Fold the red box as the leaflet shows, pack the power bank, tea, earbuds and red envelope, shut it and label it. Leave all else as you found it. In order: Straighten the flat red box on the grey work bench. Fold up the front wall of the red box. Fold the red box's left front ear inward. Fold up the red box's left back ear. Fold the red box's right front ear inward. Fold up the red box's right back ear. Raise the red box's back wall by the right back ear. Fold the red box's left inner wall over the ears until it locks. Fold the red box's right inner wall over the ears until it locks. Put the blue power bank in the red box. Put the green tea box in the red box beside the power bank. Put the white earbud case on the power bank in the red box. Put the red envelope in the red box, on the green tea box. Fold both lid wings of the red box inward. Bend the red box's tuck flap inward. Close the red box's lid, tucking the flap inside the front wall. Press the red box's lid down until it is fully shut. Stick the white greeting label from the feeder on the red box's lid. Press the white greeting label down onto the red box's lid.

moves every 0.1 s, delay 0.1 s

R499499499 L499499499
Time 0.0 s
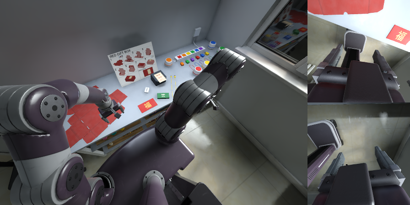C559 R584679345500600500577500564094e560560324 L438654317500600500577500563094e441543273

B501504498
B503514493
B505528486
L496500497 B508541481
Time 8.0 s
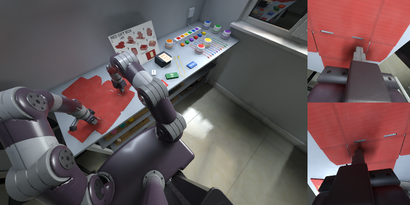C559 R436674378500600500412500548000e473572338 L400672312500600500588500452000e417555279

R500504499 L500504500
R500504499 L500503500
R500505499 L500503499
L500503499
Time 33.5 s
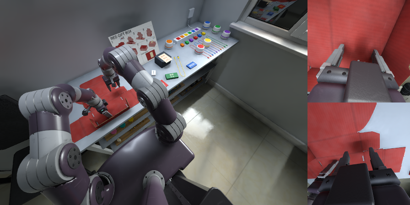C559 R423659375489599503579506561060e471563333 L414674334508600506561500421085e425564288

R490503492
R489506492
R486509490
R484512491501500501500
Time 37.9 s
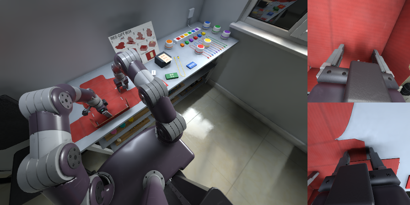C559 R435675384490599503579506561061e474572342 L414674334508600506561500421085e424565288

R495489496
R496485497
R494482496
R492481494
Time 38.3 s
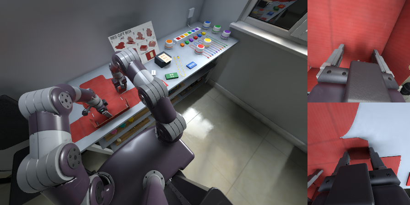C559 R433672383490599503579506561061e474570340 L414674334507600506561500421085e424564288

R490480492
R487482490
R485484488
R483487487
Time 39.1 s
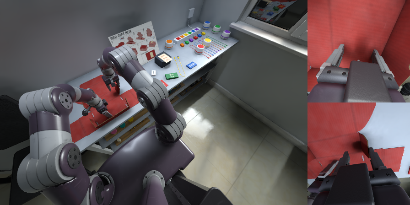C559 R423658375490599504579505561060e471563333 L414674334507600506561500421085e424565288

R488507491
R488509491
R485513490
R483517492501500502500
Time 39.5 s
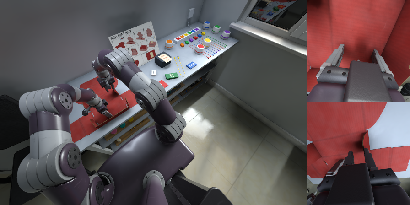C559 R417658370490599503579506561034e468564331 L414674335508600506561500421085e424565289

R483520495503500503500
R486519498503500503500
R490520500503500503500
R496519502503499503500
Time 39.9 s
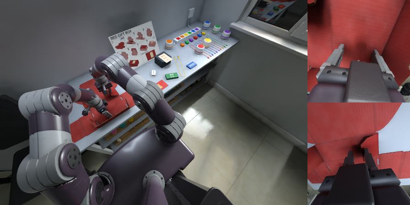C559 R411666368487599506579506561035e463570330 L415674334508600506561500421085e425564288

R500515504
R501509502
R501502501
R503491503501500500500
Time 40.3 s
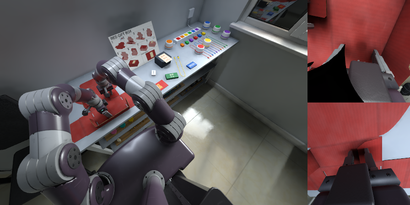C559 R410673369485599508578507562035e462573331 L415674334508600506561500421085e425564288

R507481507501500501500
R512477512501500501500
R517480517501500500500
R521490523501501496500
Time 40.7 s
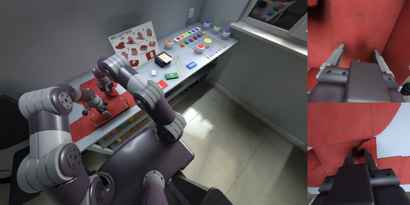C559 R413666372484598509578507562034e465569331 L415674334508600506561500421085e425565288

R522500528501501492500
R514513522501501494500
R505520513501500497492
R500517505
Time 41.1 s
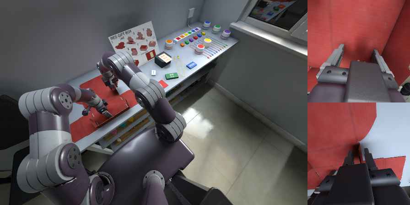C559 R421666382491599511579501561034e468571336 L414674334507600506561500421085e425564288

R499508502
R499502500
hold
hold
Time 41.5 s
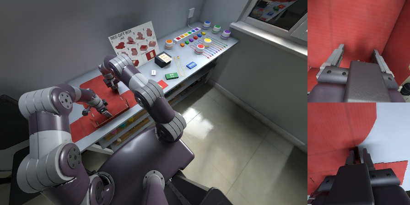C559 R421671384492599511579499562026e467575338 L415674334508600506561500421085e425564288

R500500500500500501480
hold
hold
hold
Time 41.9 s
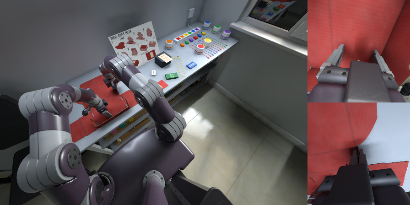C559 R420671384491599511579500562007e467575338 L415674334508600506561500421085e425564288

R501500500500501499497
hold
hold
R501500500500500500500
hold
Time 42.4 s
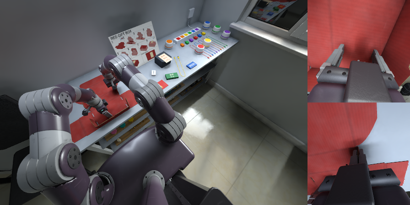C559 R420671384491599511579500562007e467575338 L415674334508600506561500421085e425564288

hold
R503496496499501498500
R507492492498501497500
R510489488497500497505
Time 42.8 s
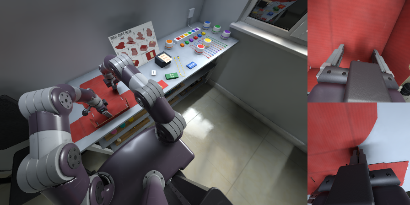C559 R421670383492599511579500562007e467574337 L415674334508600506561500421085e425564288

R512488484495500496500
R514489481494500495500 L500507499500499499500
R515491479494500495500
R517494476494500495500
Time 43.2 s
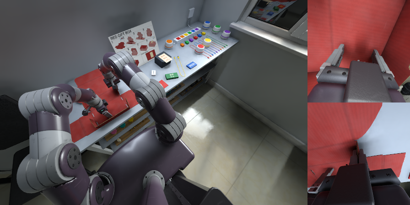C559 R425666378496600506579500561008e469569335 L415674334508600506560500420085e425564288

R518497475493499495500
R517501476493499495500
R516504477494499495490
R514507480495500496500
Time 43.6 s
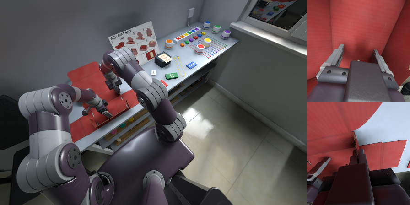C559 R432664369502600498579500561008e471564333 L415674334508600506560500420085e424564288

R512509483
R509511486504499502500
R507513490512499508500
R506513492515499511500
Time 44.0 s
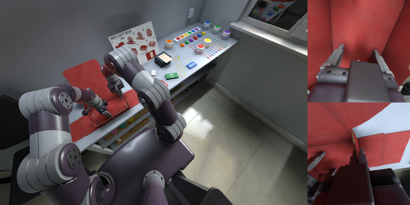C559 R436666363502600499579500561007e472561330 L415674334508600506560500420085e424565288

R504512495514500510500
R502508496508500506500
R500505497
hold
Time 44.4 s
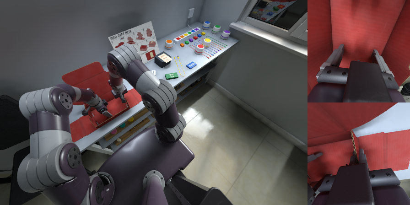C559 R438670362486597519579500561007e476557325 L414674335508600506561500420085e424565289

hold
L496483496
L492459494
L490445493
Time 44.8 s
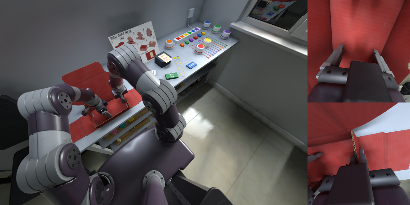C559 R438670361486597519579500561007e476556324 L414672333508600506561499421085e424563287

L488447489500499500508
L477460482497500502500
L467477473494500504500
L464492471494500504500
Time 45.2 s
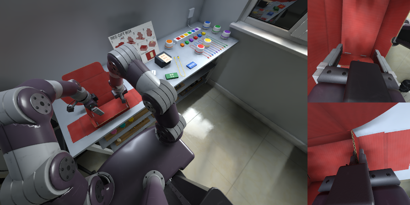C559 R438670361486597519579500561007e476556324 L408651328507600505561500421093e424550276

L469501474495500504500
L481502484
L494500494498500501500
hold
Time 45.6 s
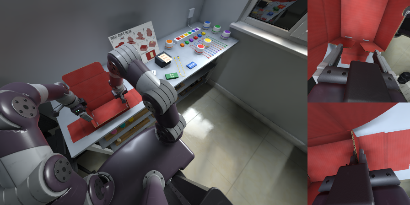C559 R438670361486597519579500561007e476556324 L396650319502600499561497421093e420549272

hold
hold
hold
L500500499
L500500498
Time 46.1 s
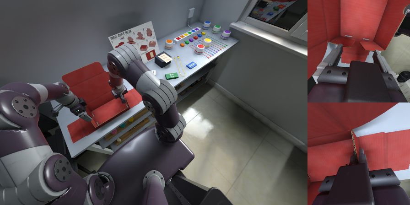C559 R438670361486597519579500561007e476556324 L395650318502600497561497421093e420549273

hold
hold
hold
L502505497
L503511496
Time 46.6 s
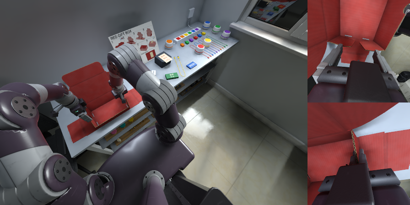C559 R438670361486597519579500561007e476556324 L395650318502600497561497421093e420549272

L500511500
L496508505
L496507505
R501503499500499499529 L499511501500500500483
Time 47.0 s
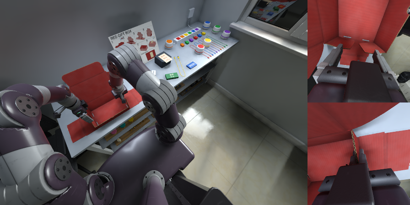C559 R438670361486597518579500561007e476556325 L395654318502600498561497421092e419551274

L500515500
R500500499499499499500 L501518498499500500469
R503493496497500498500 L501516497
R507488492494500496494
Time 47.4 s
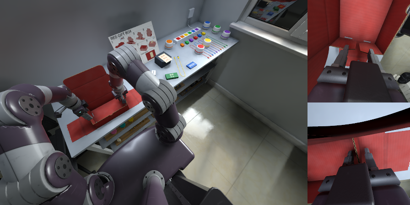C559 R438671361487598517579500562036e476557325 L394656319501600498561498421053e419552275

R508486490493500495500
R507487490493500494500
R504492494
R501497498498500499500
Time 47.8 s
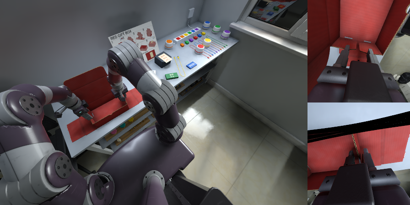C559 R441665357494599509579500561030e477553324 L394656319500600498561499421054e418552275

hold
R499500500500500500496
hold
hold
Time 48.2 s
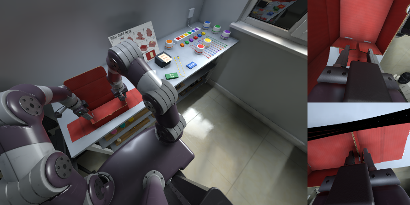C559 R442665357494600507579500561029e478553324 L394656319500600498561499421054e418552275

R500500500500500500474
hold
hold
hold
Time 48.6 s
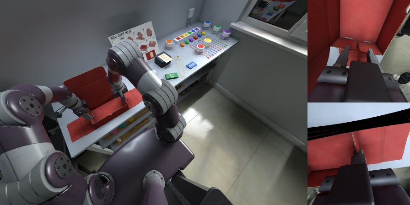C559 R442665357494600507579500562002e478553324 L394656319500600498561499421054e418552275

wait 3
R500501500
R500503500
hold
hold
L499490495500496497460
L495471492501491495460
R499503499 L488466491503481492460
R499502499 L484475487505471488481
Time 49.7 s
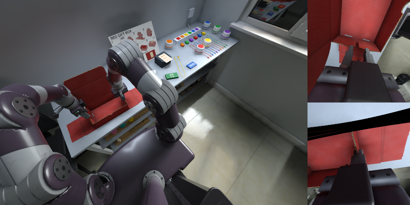C559 R442664357494600507579500562003e478553323 L393650318504600499566497425018e419549272

L481481485506466486500
L479483484507465486500
R501502500498500501500 L478485483509465487500
R502501500496500504500 L476486482511466489500
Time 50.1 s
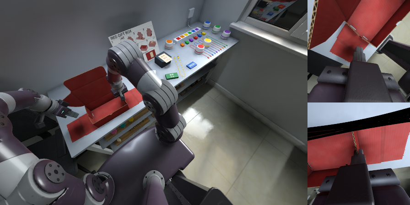C559 R442665356494600507579500561002e478553323 L385641311520597515592487463000e413545262

R504501501494500507500 L472489478512466490500
R505501502493500508500 L468491475512467490500
R505501502492500509500 L465492473510467488500
R505501502492500510500 L465495472508467486500
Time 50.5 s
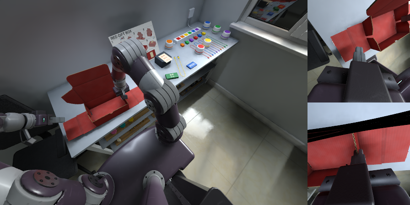C559 R443665357485599500578512561003e482553326 L373636302521588543596473510000e408543249

R505502502493500509500 L468500475507469486500
R504501502494500507500 L474507480506473487500
L485523488500484489500
L496538496495495490500
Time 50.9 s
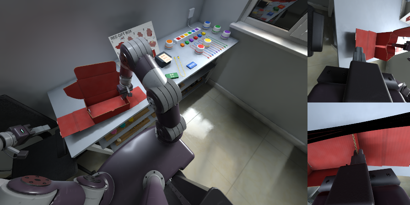C559 R444665358473596490575527560003e486554330 L359636291514578561574451546000e401546241

L505542503495499494500
L512537507
R501501500499500501500 L518522511
L520507513
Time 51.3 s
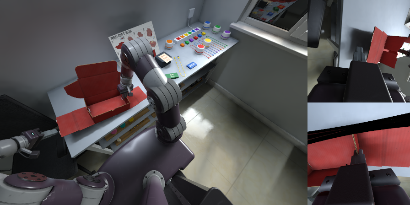C559 R445665358472596490576528559003e487554330 L360653292519579558566446552000e393555244

L514500509
hold
hold
hold
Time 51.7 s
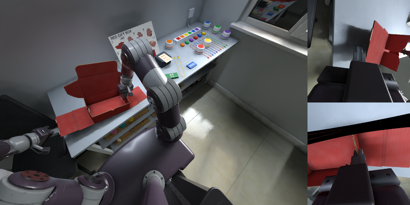C559 R444665358472595490575529559002e486555331 L365655296519580557567447552000e394555247

L508481506
R501501499500500500500 L515464511
R500501498502500497500 L515469510501501498500
R499501497504500494500 L511482508502501497500
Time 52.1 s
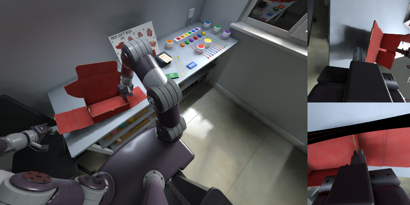C559 R445665358472595490575528559002e487555331 L368647298518580557567447552000e400550247

R497501496506500491500 L510491508503500496500
R497501496507500490500 L513495509503500496500
R497501496507500490500 L517498511
R498502497506500491500 L519499513500500501520
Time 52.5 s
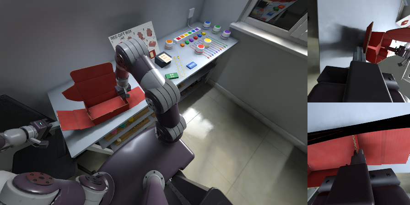C559 R443665358483599498578515561003e483553327 L373642302523577560564442550000e402547247

R498504497505500493500 L520499514499500502500
R499506498504500494500 L522500515498500502540
R500506498503499496500 L524498518498500503500
L526497519498500503520
